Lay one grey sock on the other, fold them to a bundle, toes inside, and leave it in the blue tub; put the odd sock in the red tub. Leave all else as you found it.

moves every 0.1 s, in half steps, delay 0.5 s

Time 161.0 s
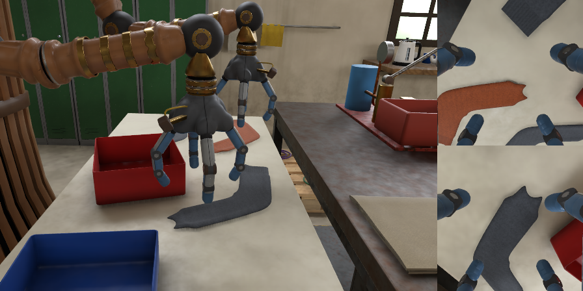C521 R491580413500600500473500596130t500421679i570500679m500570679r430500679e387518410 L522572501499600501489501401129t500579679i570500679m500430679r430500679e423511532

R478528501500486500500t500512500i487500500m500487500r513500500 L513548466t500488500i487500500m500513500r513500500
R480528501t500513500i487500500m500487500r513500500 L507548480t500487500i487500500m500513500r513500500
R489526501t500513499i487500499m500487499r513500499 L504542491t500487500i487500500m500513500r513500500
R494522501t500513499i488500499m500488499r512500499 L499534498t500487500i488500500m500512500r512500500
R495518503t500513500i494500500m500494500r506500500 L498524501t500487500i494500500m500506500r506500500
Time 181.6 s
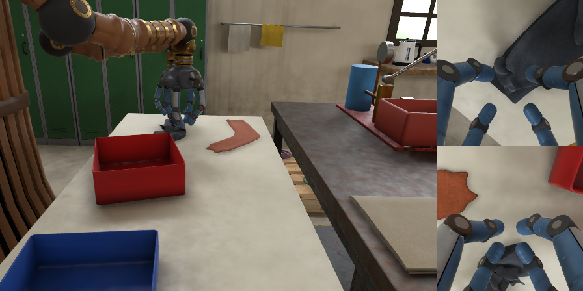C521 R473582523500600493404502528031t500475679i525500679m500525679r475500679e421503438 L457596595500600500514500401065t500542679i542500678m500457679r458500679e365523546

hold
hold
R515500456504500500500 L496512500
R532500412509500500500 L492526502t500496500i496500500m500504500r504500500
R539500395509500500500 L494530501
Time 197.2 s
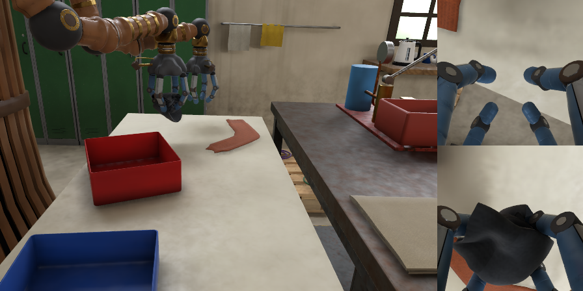C521 R458572541501600501530499595049t500462678i529500678m500530678r471500678e406510449 L485584606500600500473500404059t500539679i539500679m500461679r461500679e396521552

R493500390497508499500 L566504428
R493500390496506500500 L566504428
R493500390496506500500 L565504426
R494500392498508501500 L563504427
R494500392498508501500 L562508430
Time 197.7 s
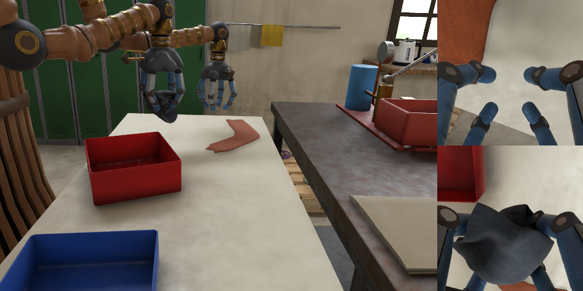C521 R457567512500600501535499594049t500462678i529500678m500530678r471500678e389519434 L504586586499600500473500404059t500539679i539500679m500461679r461500679e406519550

R495500389496508500500 L557514437
R493500390496508500500 L549520447
R494500392497508499500 L532524462
R494500392497508499500 L515528478
R493500390498506501500 L504522491
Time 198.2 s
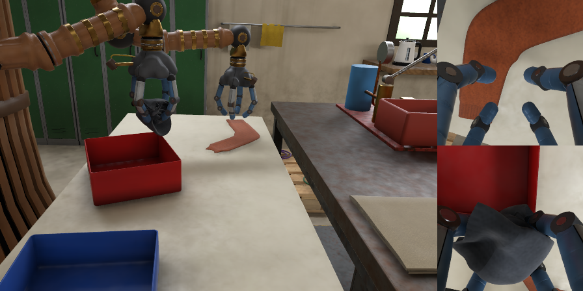C521 R456567483500600501541499591049t500462678i529500678m500530678r471500678e368523430 L522588567499600500473500404059t500539679i539500679m500461679r461500679e420513546

R493500390498506501500 L501508497
R494500392497508499500
R496498391497508499500
R496498391498506501500
R496500391498506501500 L497498499
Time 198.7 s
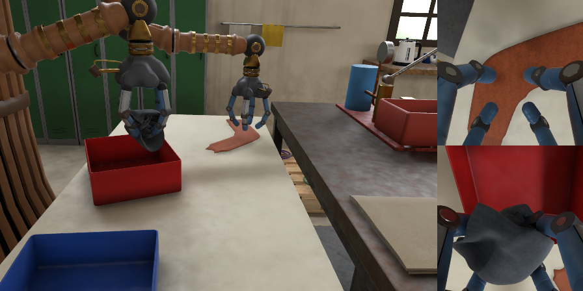C521 R455567453500600501547499588049t500462678i529500678m500530678r471500678e356524430 L531596558499600500473500404059t500539679i539500679m500461679r461500679e429509544

R494500392498506501500
R495498394497506499500
R495498394497506499500
R492500393498506501500
R493500395498504501500
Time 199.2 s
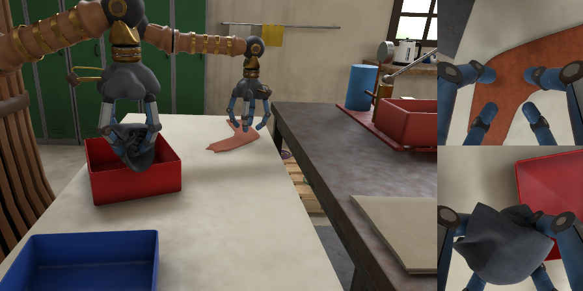C521 R454567423500600501552499585049t500462678i529500678m500530678r471500678e353524430 L531596558500600500473500404059t500539679i539500679m500461679r461500679e428509544

R495498394497504499500
R494498392
R495498394500502500500
R496498395
R496500395
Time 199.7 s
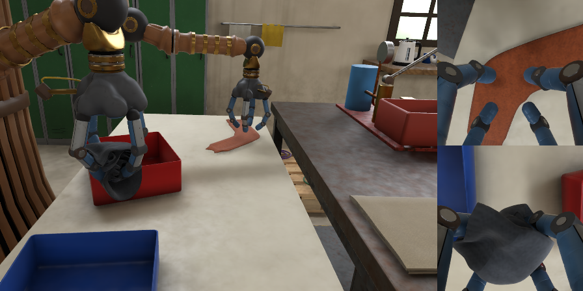C521 R452567394500600500556500583049t500462678i529500678m500530678r471500678e357524427 L531596558500600500473500404059t500539679i539500679m500461679r461500679e428509544

R494504404
R493508415
R496514434
R497520456
R497518477
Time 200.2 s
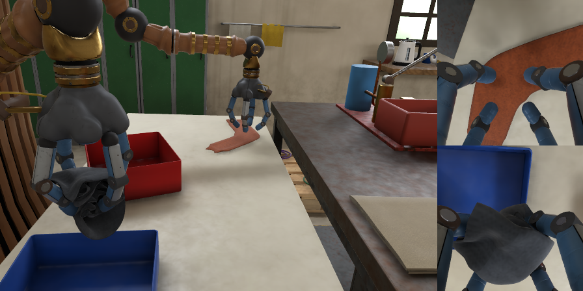C521 R452568364500600501558499582049t500462678i529500678m500530678r471500678e367523419 L531596558500600500473500404059t500539679i539500679m500461679r461500679e428509544

hold
R498498501497500499500
hold
hold
hold
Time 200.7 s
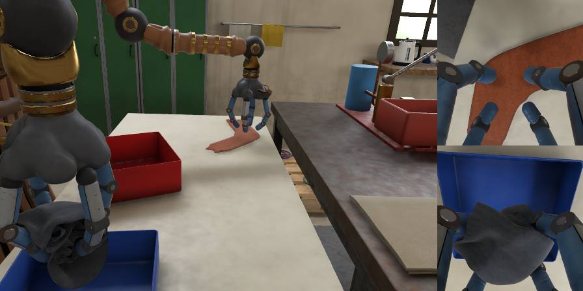C521 R451572348500600501558499582049t500462678i529500678m500530678r471500678e372522413 L531596557500600500473500404059t500539679i539500679m500461679r461500679e428509544

hold
R499498503
hold
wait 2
R498502501
R498526501
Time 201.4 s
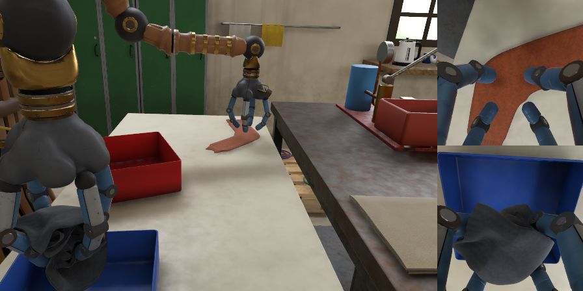C521 R451572348500600500558500582049t500462678i529500678m500530678r471500678e372522413 L531596558500600500473500404059t500539679i539500679m500461679r461500679e428509544

R498554501
R498572501
R498580501
R496578502
R496570502
R498554501
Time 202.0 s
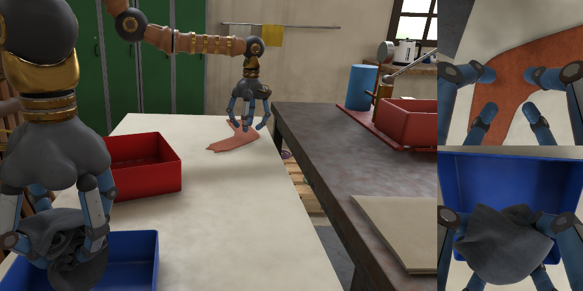C521 R451577348500600500558500582049t500462678i529500678m500530678r471500678e371522414 L531596558500600500473500404059t500539679i539500679m500461679r461500679e428509544

R498536501
R498516501
hold
hold
hold
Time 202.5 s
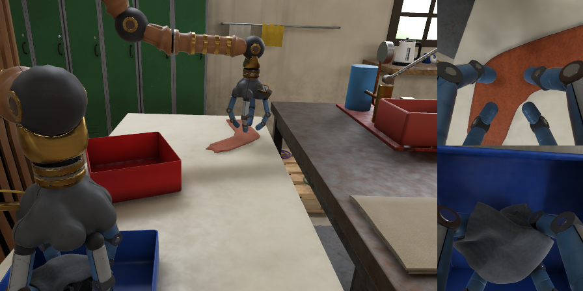C521 R451597348500600500558500582049t500462678i529500678m500530678r471500678e371522414 L531596558500600500473500404059t500539679i539500679m500461679r461500679e428509544

Ri501500500r499500500 L498512501t500496500i497500500m500503500r503500500
Rt500494501i509500501m500508501r491500502 L498528501t500494500i495500500m500505500r505500500
R497496499t500482501i524500502m500523502r476500502 L498532501t500494500i495500500r505500500
R498492501t500476501i532500501m500531501r468500501 L500528500t500494500i495500500m500505500r506500500
R498478501t500481500i526500500m500526500r474500500 L498520501499500498500t500494500i495500500m500505500r506500500
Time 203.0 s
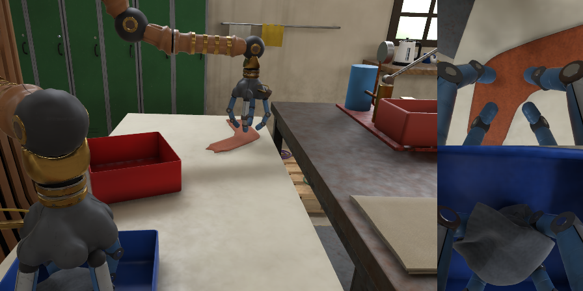C521 R451601348500600500558500582049t500462678i529500678m500530678r471500678e371522414 L531596558500600500473500404059t500539679i539500679m500461679r461500679e428509544

R498462501m500515499r485500499 L496512500t500494500i495500500m500505500r506500500
R498442501m500506499 L496506500t500494500i495500500m500505500r506500500
R498426501 Lt500494500i495500500m500505500r505500500
R498422501 Lt500495500i494500500m500505500r505500500
R500426500 Lt500495500i494500500m500505500r505500500
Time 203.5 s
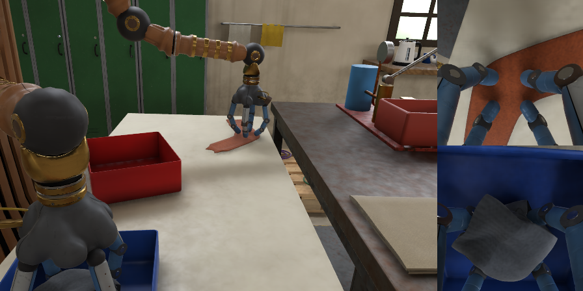C521 R451600348500600500558500582095t500441679i555500680m500555680r445500680e370522414 L531603558500600500473500404045t500531679i533500679m500466679r467500679e430508545

R500436500 Lt500495500i494500500m500505500r505500500
R498448501 Lt500495500i494500499m500505500r505500500
R498470501 Lt500495500i494500499m500505500r505500500
Lt500495500i494500499m500505500r505500500
Lt500495500i495500500m500505500r505500500
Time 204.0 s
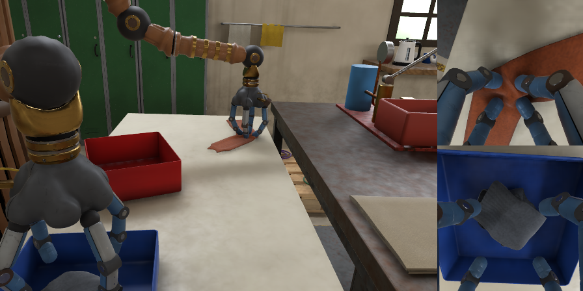C521 R451582348501600499558500582110t500435679i565500679m500565679r435500679e371522414 L531603558500600500473500404027t500521679i526500679m500474679r476500679e430508545

Lt500495500i495500500m500505500r505500500
Lt500495500i494500499m500505500r505500500
Lt500500499i493501499m500506500r501500500
Li492501499m500506500r501501499
Li497501498m500507499
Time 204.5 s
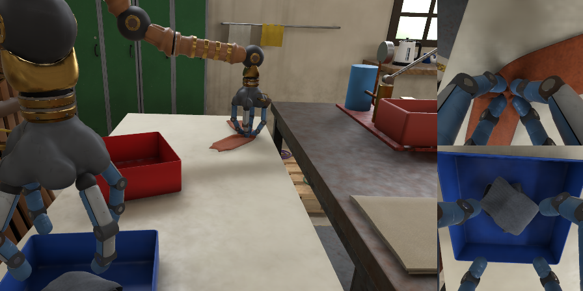C521 R451573348500600500558500582110t500435679i565500679m500565679r435500679e372522413 L531603558500600500473500404012t500513679i519500679m500481679r483500679e430508545

Lm500507499
Lt500493496i487500493m500510494r511500494
L495504498t500482490i470499483m500525483r526499484
L495498498t500473481i458499469m500537469r539499471
L488474495t500471479i455500464m500540465r542499467
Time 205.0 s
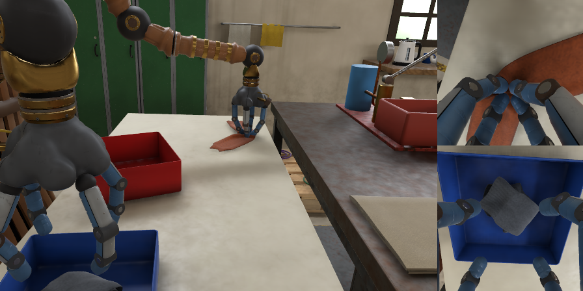C521 R451573348500600500558500582110t500435679i565500679m500565679r435500679e372522413 L532603558501600500473500404006t500513679i515500681m500487680r484500680e430508545

L483448489
L478422480m499540466r540499468
L472408474
L468404470i458499466
L461410462m502539467
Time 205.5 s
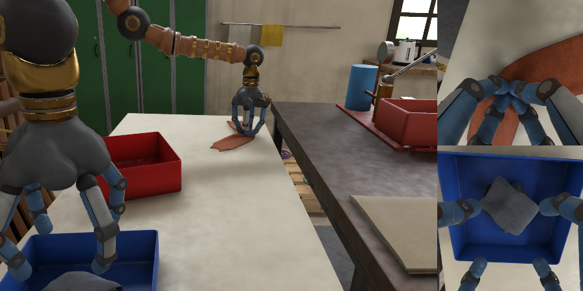C521 R451573348500600500558500582110t500435679i565500679m500565679r435500679e372522413 L531602557500600500473500404001t500511678i513500680m501490679r487501679e429509544

L457414455
L453418450
L447424447
L442428443500500500500
L439432442499500494500
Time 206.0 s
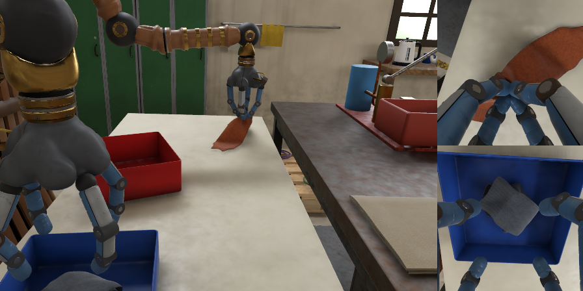C521 R451573348500600500558500582110t500435679i565500679m500565679r435500679e372522413 L524580551502600500473500404000t500510678i511501679m498491678r489499678e418514541

L439434442496500488500
L439434442496500484500
L438436440494500480500
L436438441492500481500
L436440441493500483500
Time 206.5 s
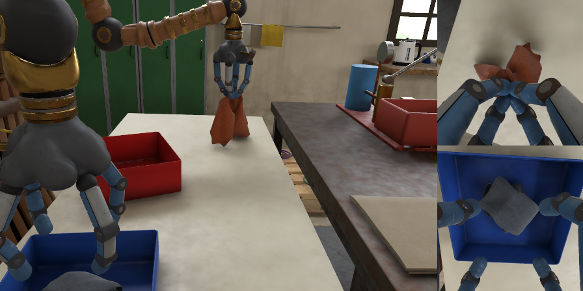C521 R451573348500600500558500582110t500435679i565500679m500565679r435500679e372522413 L511558536504600500473501404000t500510678i511501679m499491678r489499678e406519539

L435448438492502486500
L431456435489502488500
L429464431489502492500
L427472428490502494500
L425482424490502499500i459498466
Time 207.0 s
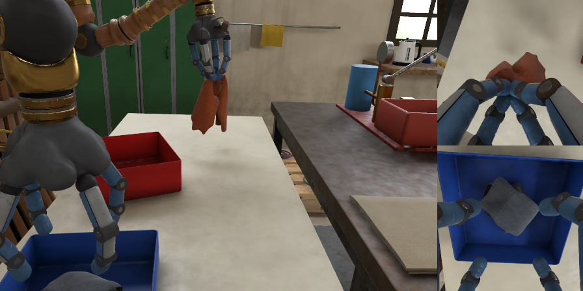C521 R451573348500600500558500582110t500435679i565500679m500565679r435500679e372522413 L495541520521598496474502404000t500510678i511501679m499491678r489499678e389523540

L425490424490502503500
L426496426492502507500
L426498426492502507500
L428500430490502507500
L430498433490502507500
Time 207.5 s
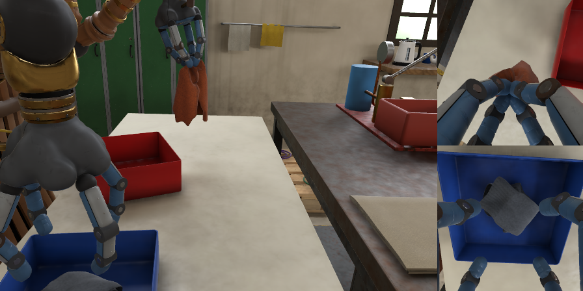C521 R451573348500600500558500582110t500435679i565500679m500565679r435500679e372522413 L478531502530595489473497404000t500510678i511502679m500491678r489499677e378524543

L438498440492502507500
L447500447494502506500
L454500457
L463498465495500503500
L472498474495500503500
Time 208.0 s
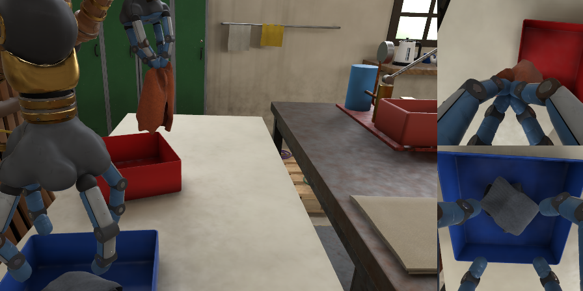C521 R451573348500600500558500582110t500435679i565500679m500565679r435500679e372522413 L456530479526595480472488405000t500510678i511502679m500491678r490499677e370524544

L479500482497502504500
L486500491
L495498498498500501500
hold
hold
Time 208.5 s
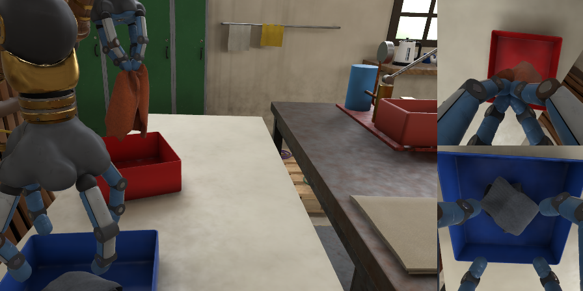C521 R451573348500600500558500582110t500435679i565500679m500565679r435500679e372522413 L444530466522594476472483406000t500510678i511502679m500491678r490499677e369524544

hold
hold
L498500505
hold
L497498504
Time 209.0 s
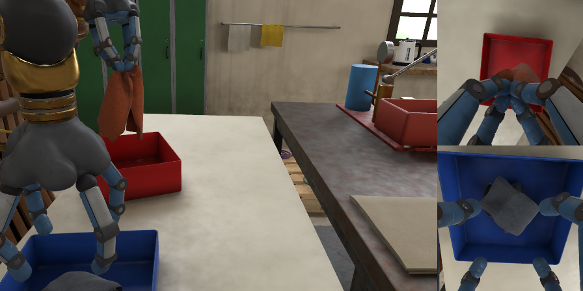C521 R451573348500600500558500582110t500435679i565500679m500565679r435500679e372522413 L442530464521595475471482406000t500510678i511502679m500491678r490499677e370524544

hold
hold
hold
hold
L503522496503500501500
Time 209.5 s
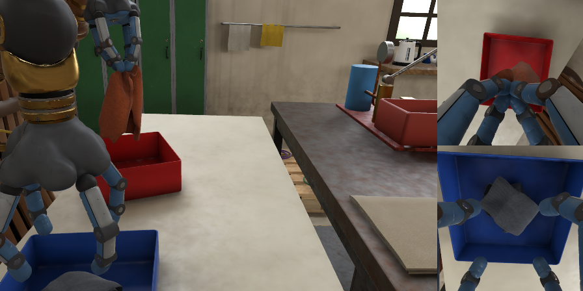C521 R451573348500600500558500582110t500435679i565500679m500565679r435500679e372522413 L442530464521595475471482406000t500510678i511502679m500491678r490499677e369524544

L509548491505500504500
L510566490508500507500
L508576493512500509500
L504584495513500511500
L501584497514500513500
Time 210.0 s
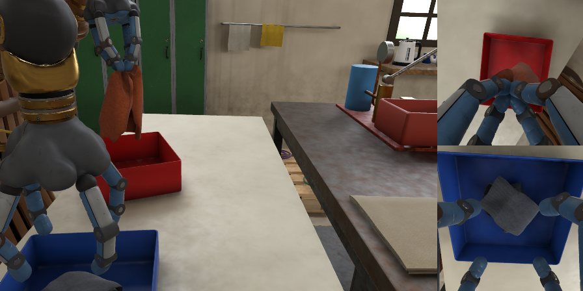C521 R451573348500600500558500582110t500435679i565500679m500565679r435500679e372522413 L442530464521595475471482406000t500510678i511502679m500491678r490499677e369524544

L498584501514500513500
L499584503514500513500
L501584502513500511500
L501584502511500508500
L499586503507500505500
